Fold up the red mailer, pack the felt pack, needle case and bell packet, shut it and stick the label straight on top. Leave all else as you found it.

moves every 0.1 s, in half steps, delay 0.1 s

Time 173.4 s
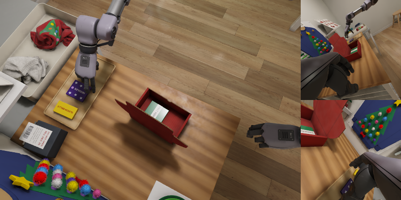C571 R431694339485599498485495401094t515491624i525598627m505602625r489540567l473538560e479650435 L590684278486599502597514482032t515477625i523430625m505430625r489460566l473462559e663660335

R411506487503542499500
R443510490503540499500
R473520495502526501500
R494526499
R503520499500502500500
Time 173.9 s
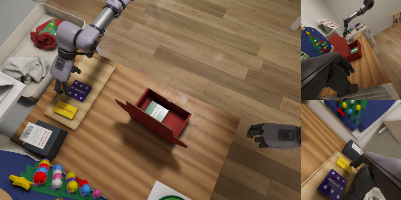C571 R410696337487599503453497412094t515491624i525598627m505602625r489540567l473538560e477653421 L590684278486599502597514482032t515477625i523430625m505430625r489460566l473462559e663660335

R503510499
hold
hold
hold
hold
R499526502500498500500
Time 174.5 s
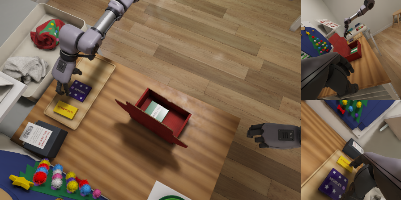C571 R411698337487599503452497412094t515491624i525598627m505602625r489540567l473538560e479654420 L590684278486599502597514482032t515477625i523430625m505430625r489460566l473462559e663660335

R499550502
R501560503500496500500
R502552501
R499546502
R500542500
